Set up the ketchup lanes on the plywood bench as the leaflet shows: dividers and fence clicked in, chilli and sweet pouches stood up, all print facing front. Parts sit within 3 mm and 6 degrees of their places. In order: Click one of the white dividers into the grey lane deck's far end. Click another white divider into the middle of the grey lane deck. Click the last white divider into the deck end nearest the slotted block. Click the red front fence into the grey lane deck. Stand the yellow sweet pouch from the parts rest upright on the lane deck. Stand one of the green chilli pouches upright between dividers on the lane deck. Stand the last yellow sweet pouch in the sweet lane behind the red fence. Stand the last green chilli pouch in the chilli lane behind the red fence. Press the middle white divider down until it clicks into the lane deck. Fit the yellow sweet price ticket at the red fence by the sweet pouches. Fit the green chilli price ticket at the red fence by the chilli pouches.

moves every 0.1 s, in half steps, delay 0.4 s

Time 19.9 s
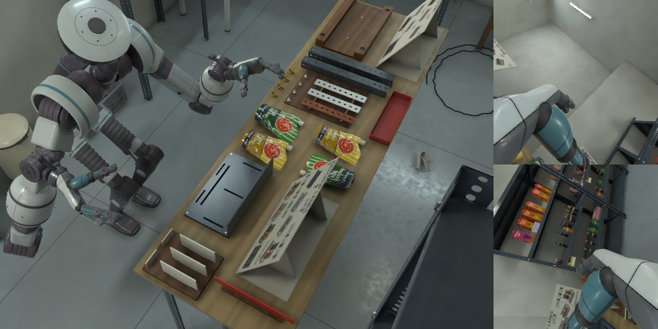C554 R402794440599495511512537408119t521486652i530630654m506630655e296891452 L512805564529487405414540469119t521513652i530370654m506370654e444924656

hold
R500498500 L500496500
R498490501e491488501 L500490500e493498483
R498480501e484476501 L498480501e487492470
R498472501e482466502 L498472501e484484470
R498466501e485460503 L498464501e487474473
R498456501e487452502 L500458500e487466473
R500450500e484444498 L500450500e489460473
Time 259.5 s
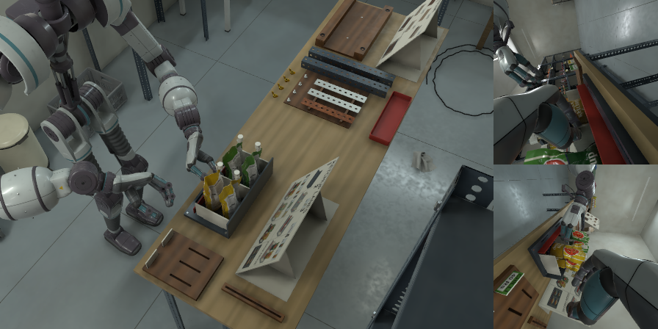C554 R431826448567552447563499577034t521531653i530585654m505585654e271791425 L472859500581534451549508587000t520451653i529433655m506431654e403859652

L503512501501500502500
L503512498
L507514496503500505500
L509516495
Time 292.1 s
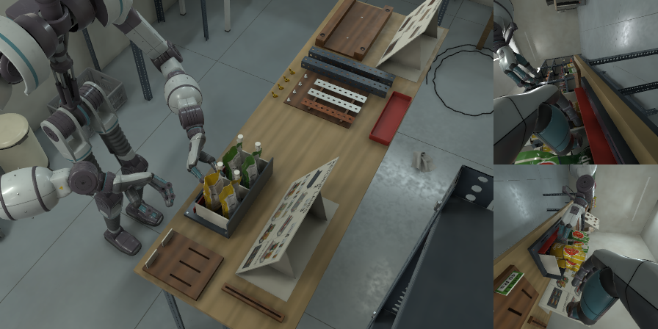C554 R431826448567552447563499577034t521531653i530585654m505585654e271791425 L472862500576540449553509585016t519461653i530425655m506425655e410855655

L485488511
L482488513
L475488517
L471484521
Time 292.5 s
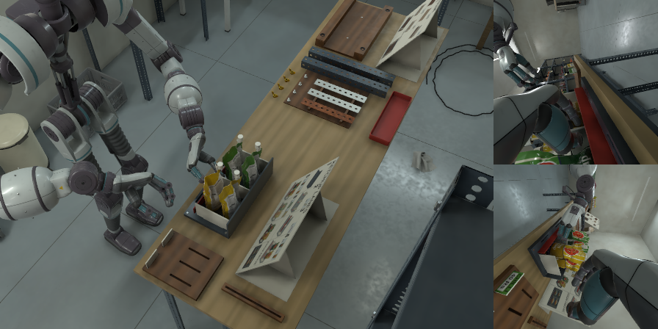C554 R431826448567552447563499577034t521531653i530585654m505585654e271791425 L472862500576540449553509585016t521460653i530424654m506424654e410855655

L467484523
L469484522
L478488515
L488494507e481504504
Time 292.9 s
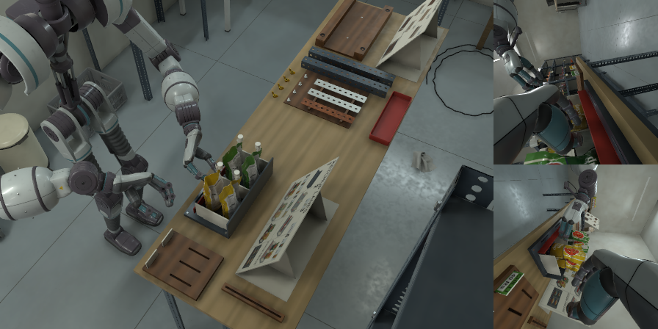C554 R431826448567552447563499577034t521531653i530585654m505585654e271791425 L468859503576540448553509584016t521460653i530424654m506424654e407856657

hold
hold
hold
hold
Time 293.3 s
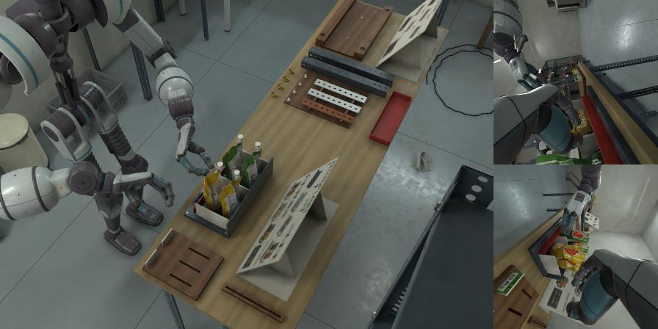C554 R431826448567552447563499577034t521531653i530585654m505585654e271791425 L462857507576540448553509584016t521460653i530424654m506424654e403856661

hold
Rt500499501i500502501m501499500
Rt500490503i498513503m501491495
Rt499474502i495528502m502474473
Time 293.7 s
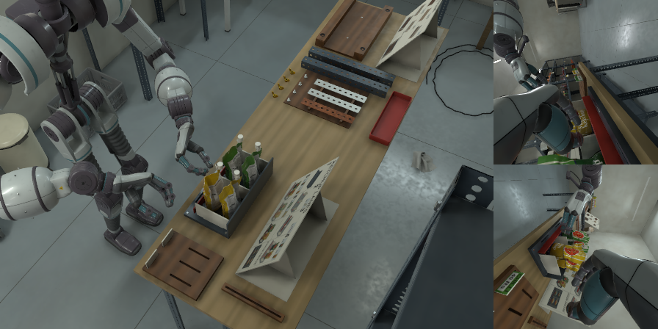C554 R431826448567552447563499577034t521531653i530585654m505585654e271791425 L461856507576540449553509585016t521460653i530424654m506424654e401856661

Rt500464500i493536499m502473455
Rt501466497i496529496m499483452
Rt501479496i496520495m500492470
Ri497508498m501498484
Rt500497499m501499492
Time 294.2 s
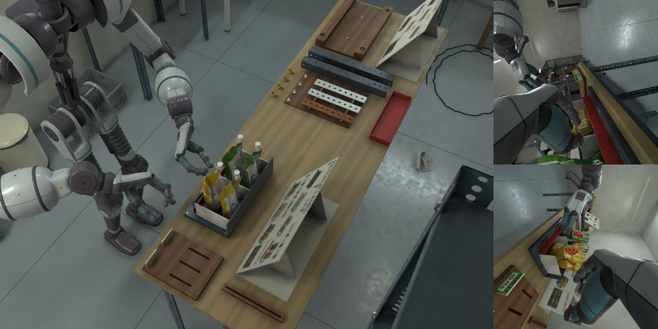C554 R431826448567552447563499577051t521514656i528605658m509567638e271791425 L461856507576540449553509585016t521460653i530424654m506424654e401856661

hold
R496504498t500507501i499491502 L497498502t501503500i500497500m500497500
R486514487502496503500t499511501i499487502 L487486510t501506500i500494500m500494500
R470526476505492509500t500513501i500485501 L478472522t500509500i500491500m500491500
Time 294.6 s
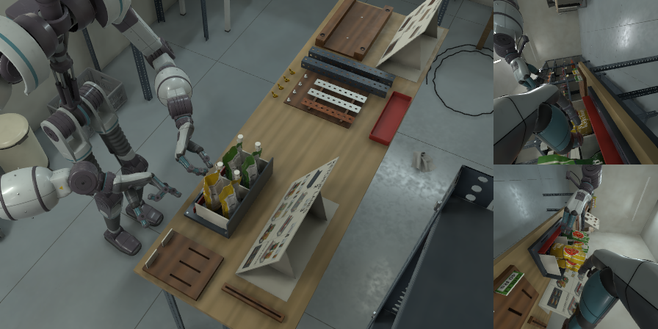C554 R431826448567552447563499577084t522487652i523629653m508555596e271791425 L461856507576540449553509585016t521460653i530424654m506424654e401856661

R453540462507488512500t500512500i500488500 L480456541501500502500t500511500i500490500m500490500
R443550457509488516500t500511500i500490500 L491452556504500502500t500511500i500489500m500489500
R448546458508490514500t500511500 L510460557505502504500t500512500i500489500m500489500
R458538467507490512500i500494500 L522472547506502503500t500512500i500489500m500489500
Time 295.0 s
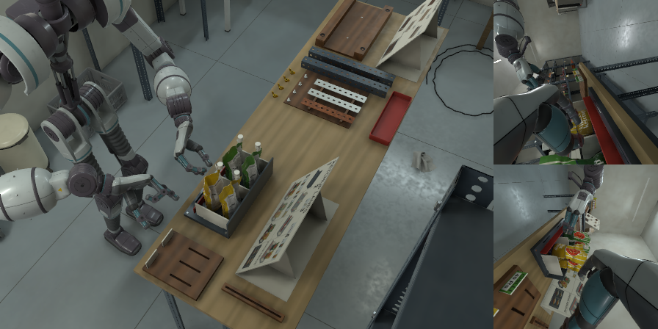C554 R430828446566554448562499578071t521495653i521619655m508555593e270789425 L460854508576540449553509584023t522464653i530420654m506420654e401856662

R465534472506492510500t500506500i500495500 L530478540t500512500i500489500m500489500e535468537
R467536471506492510500t500501500i500498500 L529478543504500502500t500511500i499489500m500489500e532464539
R463552473506492510500t500510500i501490500m500499498 L534474555506502503500t500511500i499489500m500489500e543450554
R463560473505492509500t500501500i500499500m500499500 L541464564509502504500t500511500i500489500m500489500
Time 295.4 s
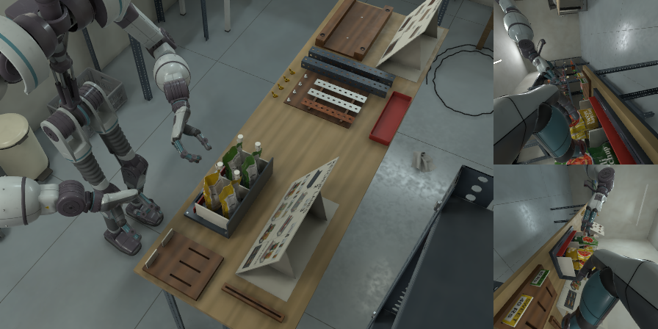C554 R419838439565562456556500583052t522509653i521607655m508555593e266768421 L458846519575542449553507584050t521477653i530407654m506407654e403851671

R476564482504494507500 L548462572509502504500t500508500
R490552490m500500501e500534504 L552460574507502505500
R496534498 L552460579508502507500
R496518500501500502500 L550460580510502506500e548382579
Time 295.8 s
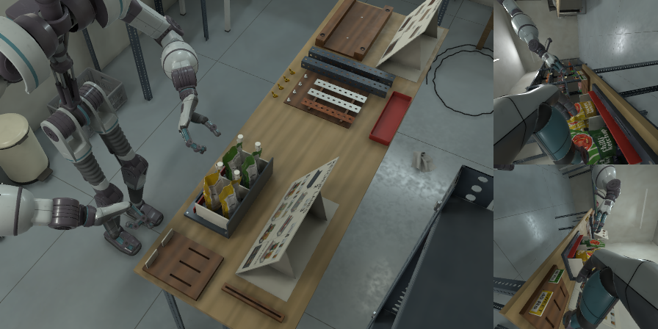C554 R412847433563568462551501586041t522515653i522600655m508554592e264760420 L465841529573546450554505584078t521491653i530393654m506393654e411843680

R499502498 L549458578509502504500e540376574
L546462573507502505500e532374567
L540470558507502505500e524394551
L530478540e516422532
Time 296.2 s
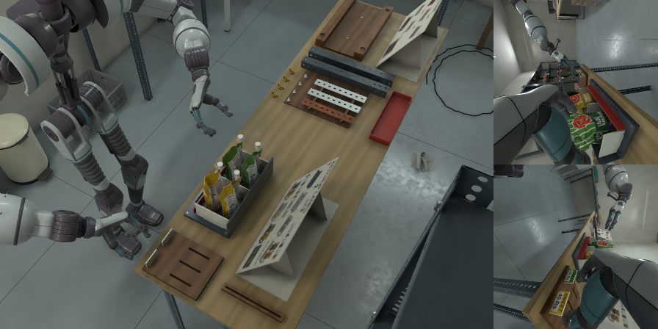C554 R409856431562570465549500587044t522513653i522602655m508554593e264766421 L474834542571551451555503583090t521497653i530387654m506387654e422824696

R500502500 L516490523504500502500
L507496512
hold
hold
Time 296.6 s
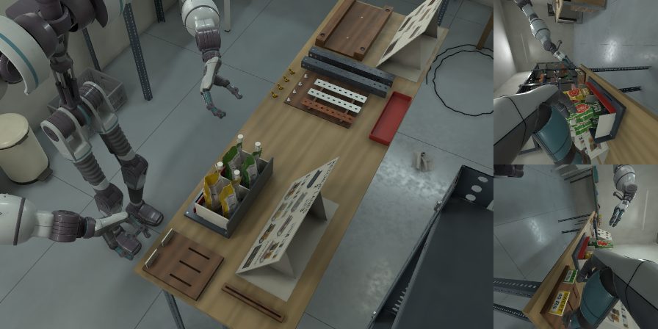C554 R409856431562570465549500587045t522513653i522602654m508554593e264766421 L483825558568556454557499582090t521497653i530387654m506387654e429799710

hold
hold
R512516493
R523530487
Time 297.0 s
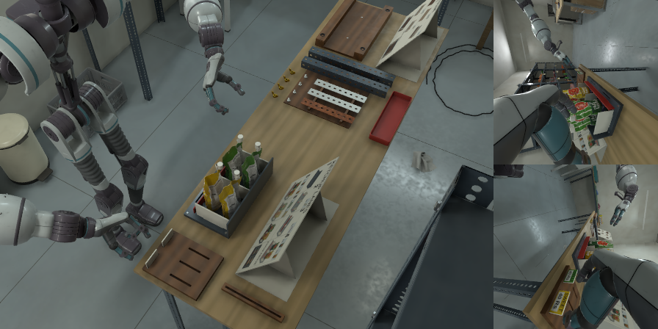C554 R409857431562570465549500587045t522513653i522602654m508554593e264766421 L485824560568557454557499582090t521497653i530387654m506387654e431792712

R531542482501500502500
R532540479
R528534484
R521524488
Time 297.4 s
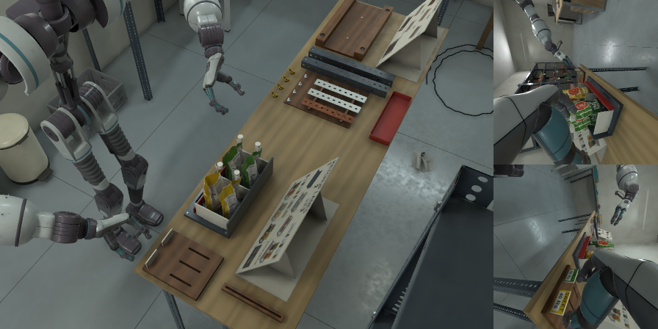C554 R411859430562570465549500587045t522513653i522602654m508554593e265768421 L485824560568557454556499583090t521497653i530387654m506387654e431793712

R510512494
hold
hold
hold
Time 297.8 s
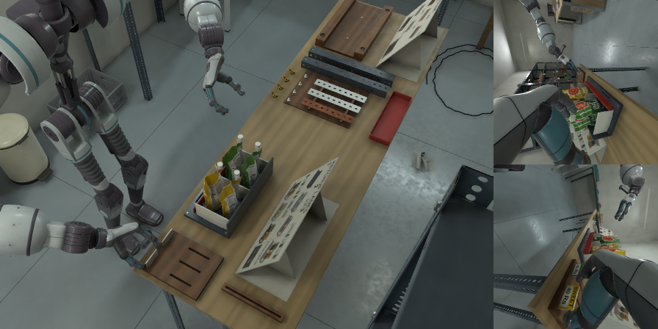C554 R417866427561571465549500587045t522513653i522602654m508554593e269780422 L485824560568557454556499583090t521497653i530387654m506387654e431793712

Rt500505500i500496500
Rt500508500i500493500
Rt500511500i500490500
Rt500502500i500498500
Rt500506499i501494499m500500498
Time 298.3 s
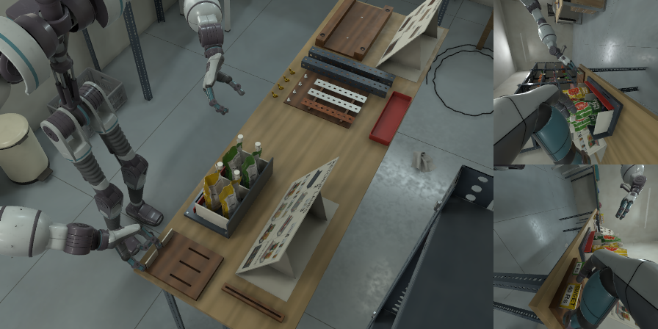C554 R418867426561571465549501587045t522513653i522602654m508554593e270783422 L485824560568557454556499583090t521497653i530387654m506387654e430793712

Rt501513498i502487498m500499496
Rt501517498i502483498
Rm500500496
Rt501518498i502482498m500500496
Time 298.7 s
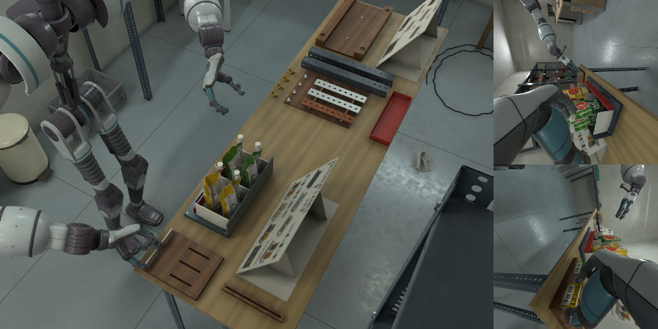C554 R418867426561571465549501587035t522520653i521597655m508554593e270783422 L485824560568557454556499583090t521497653i530387654m506387654e430793712

Rm500500496
Rm500500496
Rm500500496
hold
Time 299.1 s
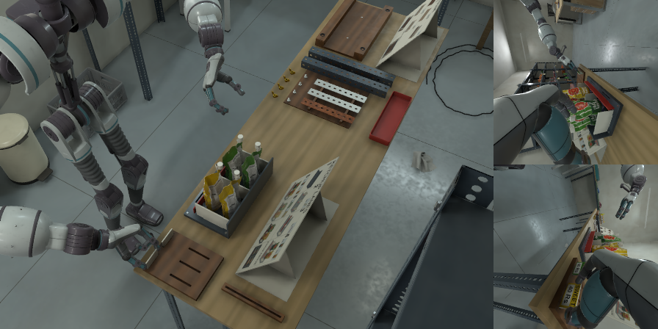C554 R418867426561571465549501587033t521521653i522595654m508553589e270783422 L485824560568557454556499583090t521497653i530387654m506387654e430793712

R500494500t502518497m500500497
R500480500
R501460502m500501498
R501442506
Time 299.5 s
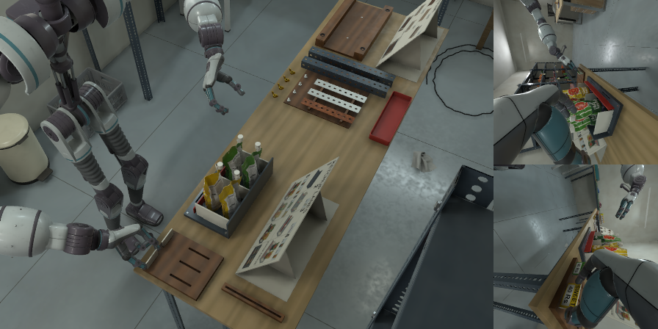C554 R418867426561571465549501587033t521521653i522595655m508554583e270783422 L485824560568557454556499583090t521497653i530387654m506387654e430793712

R505432525m500502498
R510434554t500515497i501487497
R518448580t498489502i498512502m500500509
R522468575m500499510
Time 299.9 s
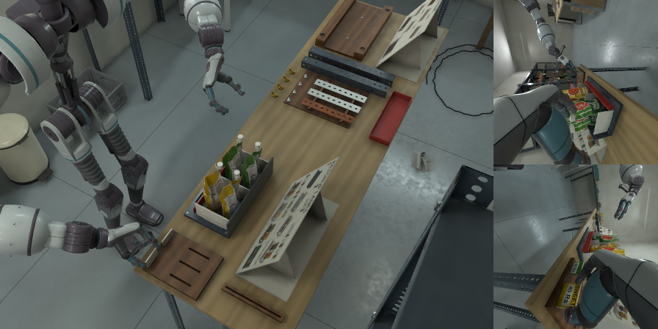C554 R418863426561571465549501587033t522521653i522595655m508554580e269780422 L485824560568557454556499583090t521497653i530387654m506387654e430793712

R517488541
R506498510502500499500
Rm500500503
hold
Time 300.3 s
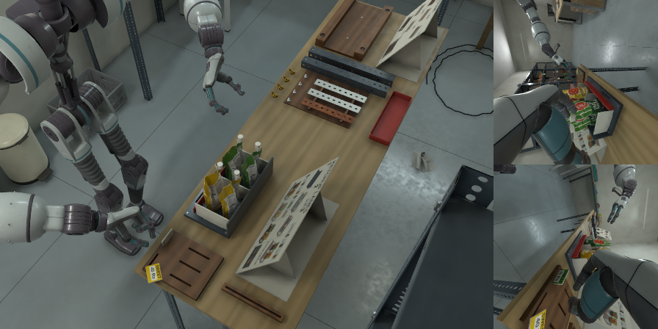C554 R419851436561571465549501587007t522539650i524578652m508555580e269774420 L485824560568557454556499583090t521497653i530387654m506387654e430793712

Rm500500503
Rt501499500i500501500m500500503
R493504495t500496500i499504500
R482512485t500492500i499507500
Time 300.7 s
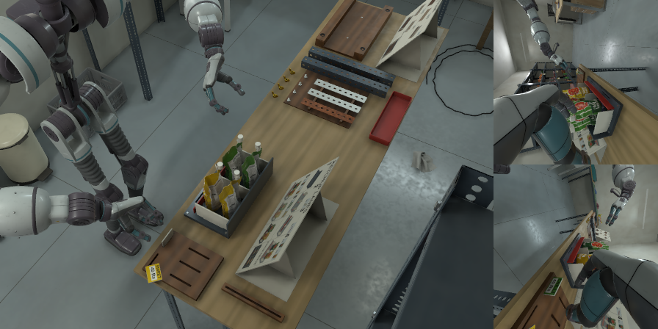C554 R421849441561571465549500587027t521525653i522591654m508554589e270776420 L485824560568557454556499583090t521497653i530387654m506387654e431793712

R471518477t500489500i500510500
R467520475i500508500
R466522473
R467520475
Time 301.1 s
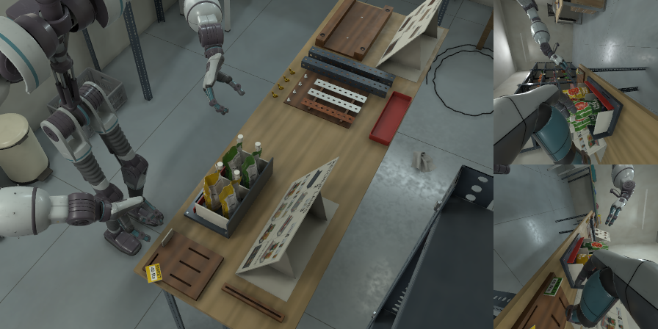C554 R421849441562571465549500587029t521524653i522592655m509554593e270776420 L485824560568557454556499583090t521497653i530387654m506387654e430793712

R470520476
R474516478
R480512486
R491506492
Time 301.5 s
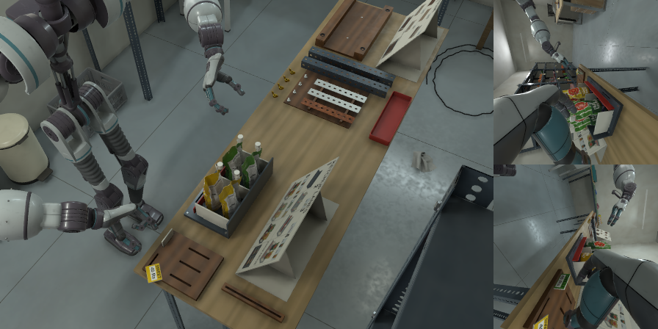C554 R415853436562571465549500587044t521514653i521602655m509554593e267770421 L485824560568557454556499583090t521497653i530387654m506387654e431793712

R496504498
hold
hold
R503500494500492504500
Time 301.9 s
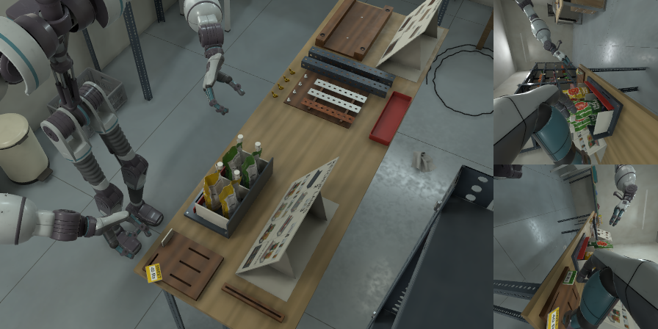C554 R409856432562571465549500587045t521513653i521603655m509554593e264766421 L485824560568557454556499583090t521497653i530387654m506387654e431793712

R508500486501484509500t500497500i500503500
R516500479503476512500t500495500i500505500
R521498476503472514500
R524500473504468519500
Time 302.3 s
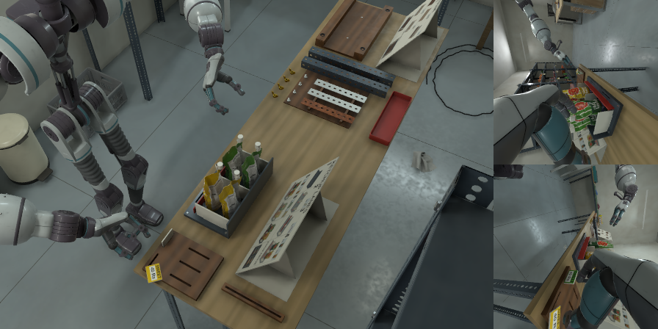C554 R409857432561571465549500587045t521513653i521603655m509554593e264766421 L485824560568557454556499583090t521497653i530387654m506387654e431793712

R524500470502468520500
R524500473502466520500
R524500473503466521500
R526502473503468521500
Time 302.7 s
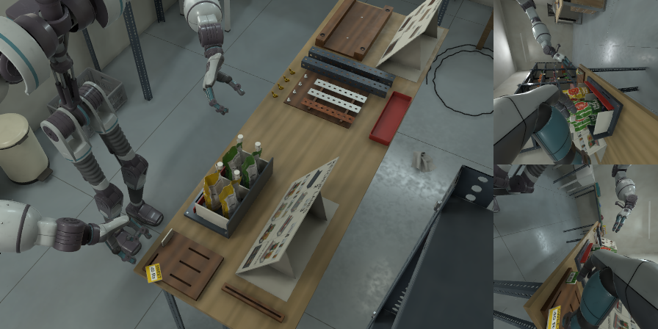C554 R411857429561576475535502594051t522509653i521607655m509554593e267773421 L485824560568557454556499583090t521497653i530387654m506387654e430793712

R526502473503468521500
R526502473502468520500
R526504473502466520500
R526510473500466521500e607522494
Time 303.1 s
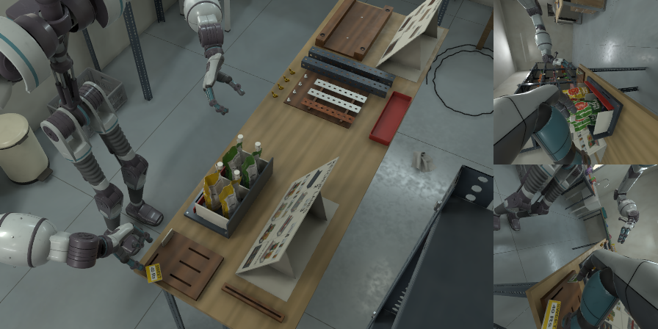C554 R416857424555583491511504599052t521509653i521607655m509554593e280787420 L485824560568557454556499583090t521497653i530387654m506387654e431793712

R526518476500468521500
R520528482500478516500
R513536490500486512500
R503528494
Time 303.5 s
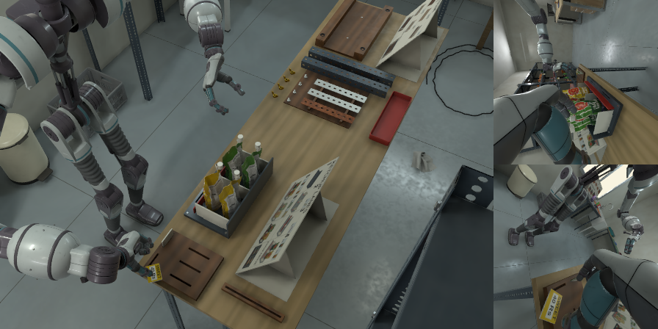C554 R420858419546589503491502600052t521509653i521607655m509554593e298796419 L485824560568557454556499583090t521497653i530387654m506387654e431793712

R501514497
R499504498498500501500
hold
hold
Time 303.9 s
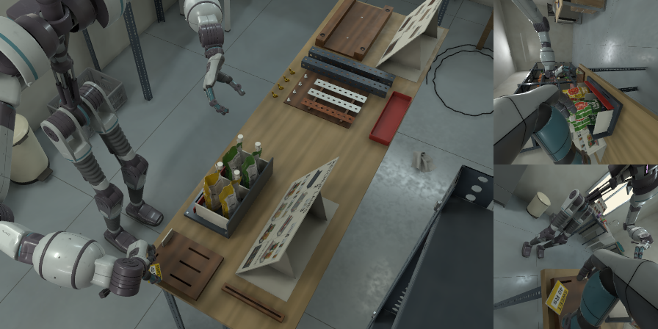C554 R424863415533593512470498595052t521509653i521607655m509554593e315799420 L485824560568557454556499583090t521497653i530387654m506387654e431793712

hold
R500504500
R499508498
R499510498
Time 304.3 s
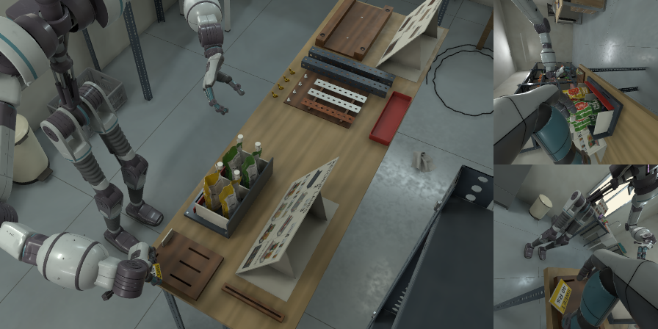C554 R424865415532594512469498595052t521509653i521607655m509554593e316800420 L485824560568557454556499583090t521497653i530387654m506387654e431793712

R501512497
R502512499
R500512500
R500510500
